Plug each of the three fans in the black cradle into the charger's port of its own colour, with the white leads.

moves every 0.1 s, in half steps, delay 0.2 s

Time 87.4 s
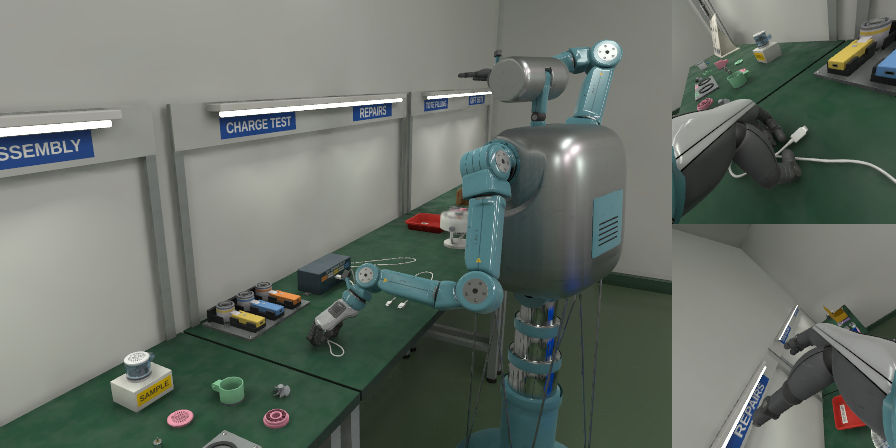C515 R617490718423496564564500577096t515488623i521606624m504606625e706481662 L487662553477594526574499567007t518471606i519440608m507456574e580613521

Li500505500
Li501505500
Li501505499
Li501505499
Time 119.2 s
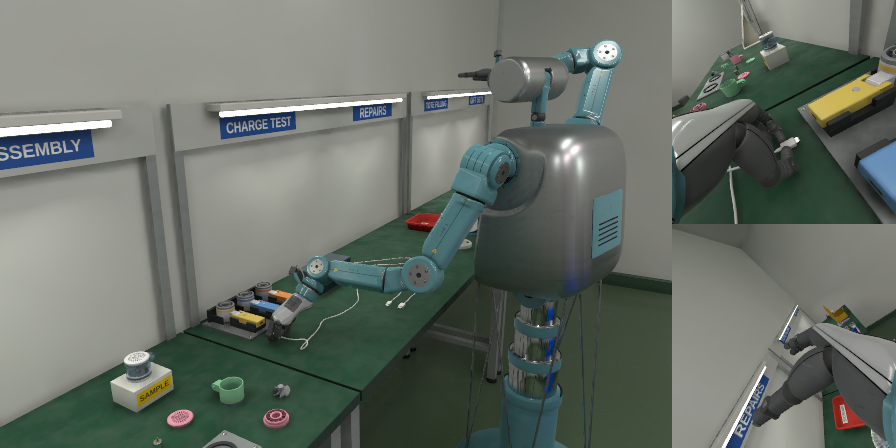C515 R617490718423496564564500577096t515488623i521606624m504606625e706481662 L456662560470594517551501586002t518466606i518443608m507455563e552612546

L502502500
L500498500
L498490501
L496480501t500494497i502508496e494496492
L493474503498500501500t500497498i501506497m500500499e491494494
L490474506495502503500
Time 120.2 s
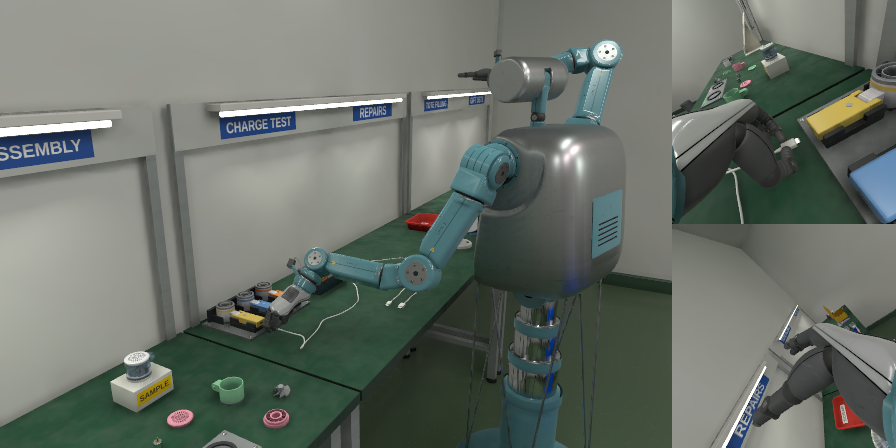C515 R617490718423496564564500577096t515488623i521606624m504606625e706481662 L454655561469594515552503585002t518466606i518443608m507455562e550610546

hold
L500500500
hold
L498500501500498500500
L493500504502494499500
L488500507504492499500
L483498510502494499500
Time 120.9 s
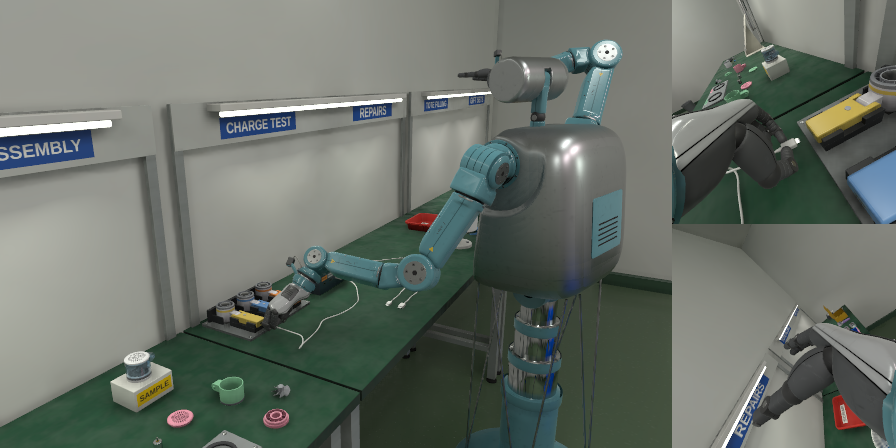C515 R617490718423496564564500577096t515488623i521606624m504606625e706481662 L454655561469594514551504586002t518466606i518443608m507455562e549610547

L483500510502496499500
L486500507
L488500505
hold
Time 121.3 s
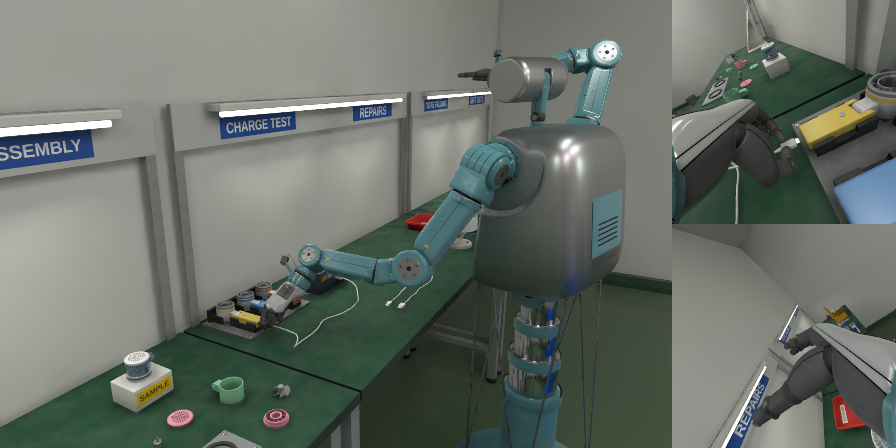C515 R617490718423496564564500577096t515488623i521606624m504606625e706481662 L450655563470594515547501588002t518466606i518443608m507455562e545608551

L495498503
Lt500496498
Lt500495498i501508496
L498500501t501494497i502509495
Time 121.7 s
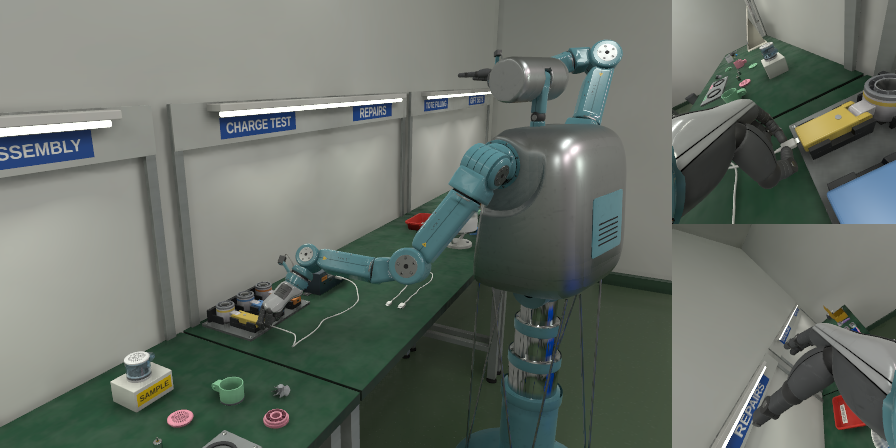C515 R617490718423496564564500577096t515488623i521606624m504606625e706481662 L449655564470594515547501588002t517466606i518443608m507455562e544607552

Lt501493497i502510495
Lt502490495i503512493m500500501
Lt503482490i504519487m500501502
Lt504476484i503523481
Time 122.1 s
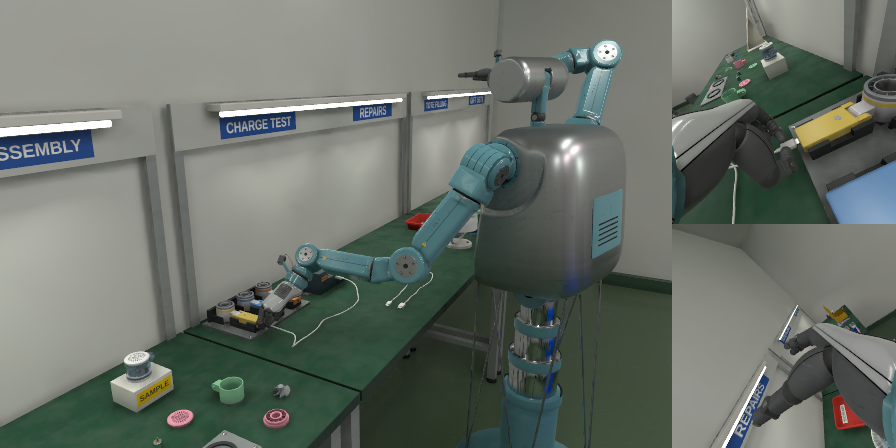C515 R617490718423496564564500577096t515488623i521606624m504606625e706481662 L449655564470594515547501588002t517466606i519443608m507455562e544607552

L497500503498500500500i500522482m499500500
L495500503499498498500t505477485i503522483m500499499
L495500505499496498500t506481488i504519486m500499498
L493500504
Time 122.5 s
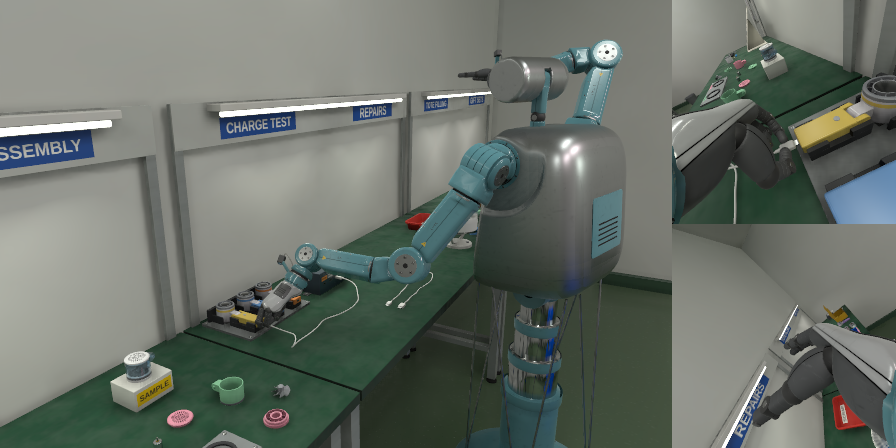C515 R617490718423496564564500577096t515488623i521606624m504606625e706481662 L449655564470594515547501588001t515466607i519443609m506455563e544607552

L490500506500498500500t506479486i504521484
L490500506500498498500t507476484i506523482
Lt508474482i506525480m500500501
hold
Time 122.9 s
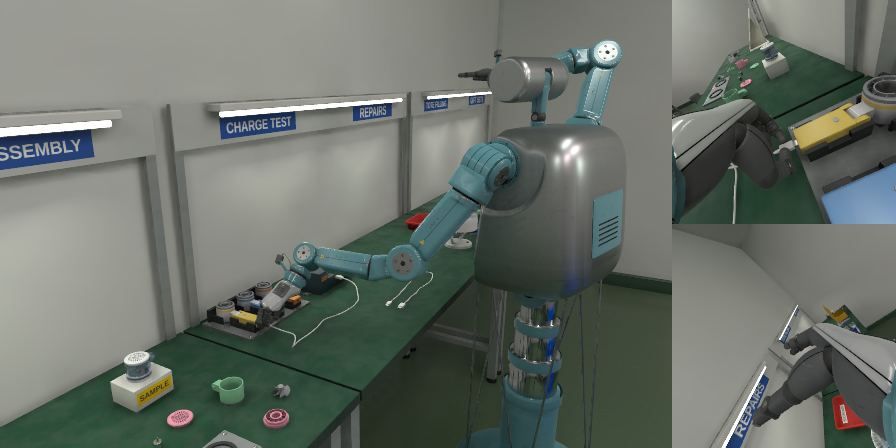C515 R617490718423496564564500577096t515488623i521606624m504606625e706481662 L449655564471595514545501589002t514466607i519443609m506455562e542606554

hold
L490500506497500495500
L490500508496500491500
L492500506503500503500
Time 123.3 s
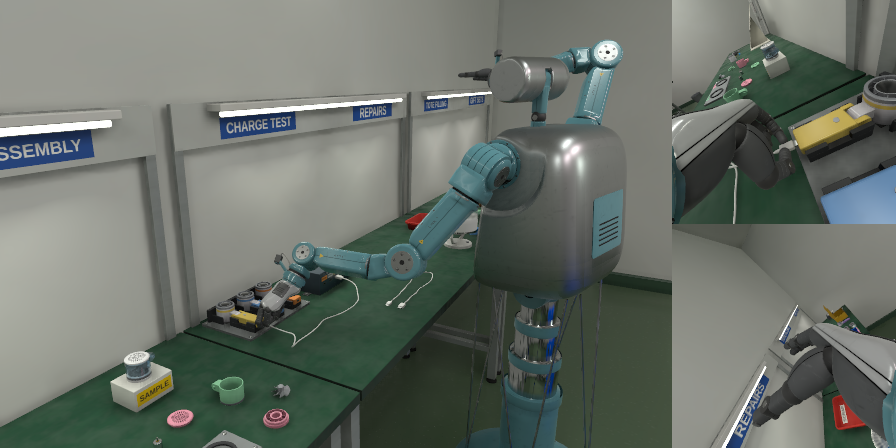C515 R617490718423496564564500577096t515488623i521606624m504606625e706481662 L449655564472595513545501589002t514465607i518443609m506455563e541605555

L493498504511500515500
L493498504505500503500
L492496506495500486500
L492496506501500496500
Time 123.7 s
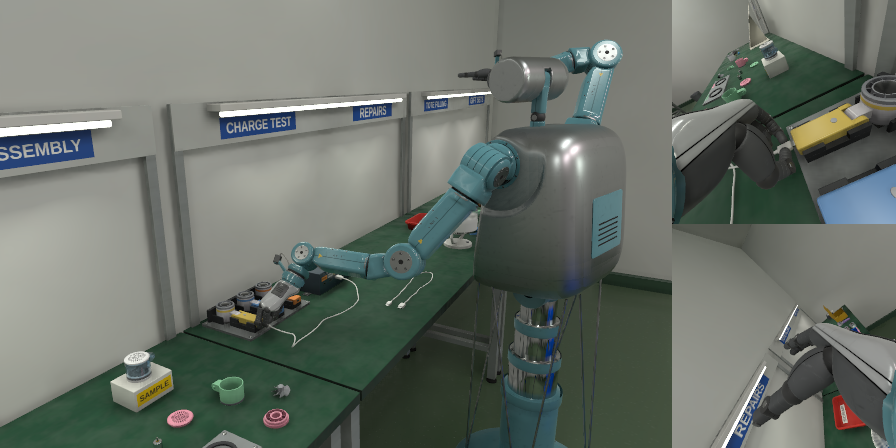C515 R617490718423496564564500577096t515488623i521606624m504606625e706481662 L448655565470594516545500590002t515465607i518443609m506455563e542606554

L493498504509500512500
L493498504506500508500
L493496504499500494500
L492496506496502491500
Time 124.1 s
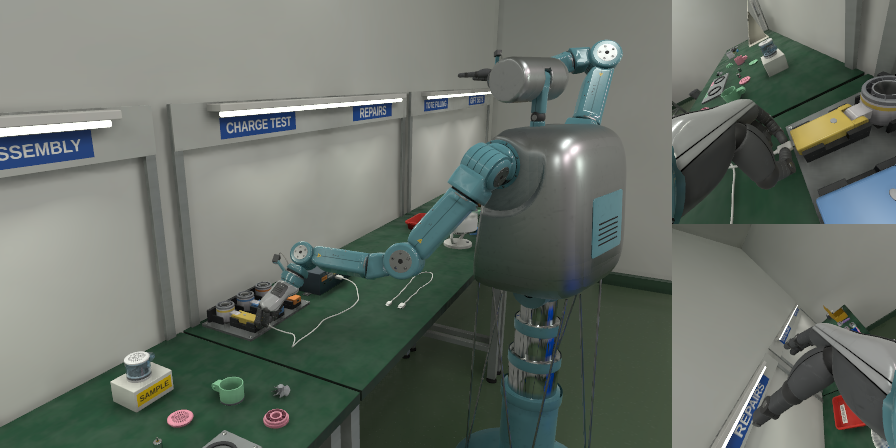C515 R617490718423496564564500577096t515488623i521606624m504606625e706481662 L448655565470594517544498590002t515465607i518443609m506455563e542606554

hold
L493496504500500500500
hold
hold
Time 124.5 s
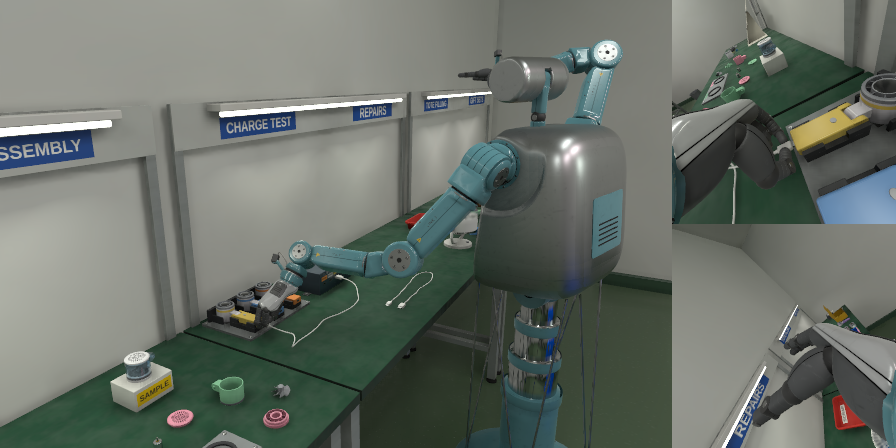C515 R617490718423496564564500577096t515488623i521606624m504606625e706481662 L448655565475596515545498589002t515465607i518443609m506455563e540604555

L498498501
L500500500t507480487i505520485
Lt502493497i501508496
L500500500t500501500i500499500
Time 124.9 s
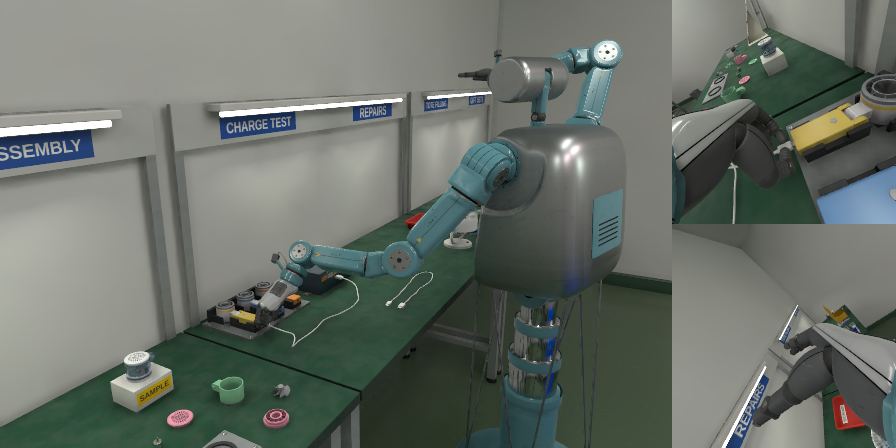C515 R617490718423496564564500577096t515488623i521606624m504606625e706481662 L448655565474595515544497590002t515466607i518443609m506455563e541605555

hold
Lt500502500i500498500
Lt500503500i500497500
Lt500506501i499493499m500501502
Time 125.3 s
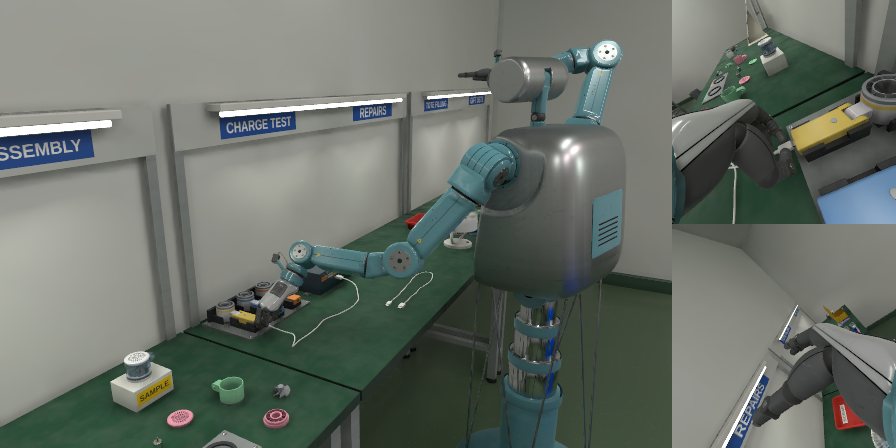C515 R617490718423496564564500577096t515488623i521606624m504606625e706481662 L448655565474595515544497590004t515467607i518442610m506455563e541605555

Lt501506500i499493499m500501505
Lt502502500m500500506
Lt502499499i500499499m500500506
Lm500500505
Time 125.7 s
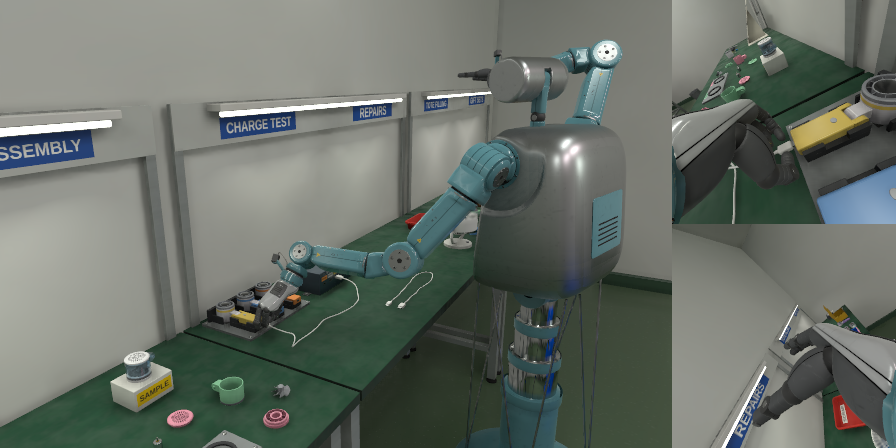C515 R617490718423496564564500577096t515488623i521606624m504606625e706481662 L448655565474595515544497590013t516473607i517435609m506456567e541605555

Lm500501505
Lt501500500
hold
hold
